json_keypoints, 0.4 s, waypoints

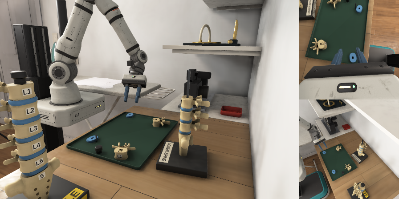R 432 43 914, 14 -58 -80, -97 -23 0, 42. Camera 875 -694 1163, -41 87 -28, 90 43 1
{"arm": {"points": [415.0, 113.2, 1010.3, 462.0, 50.6, 914.1, 401.2, 36.2, 914.1]}}

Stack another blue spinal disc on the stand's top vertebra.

{"arm": {"points": [400.2, 122.6, 978.3, 447.1, 60.9, 881.5, 386.4, 46.5, 881.4]}}
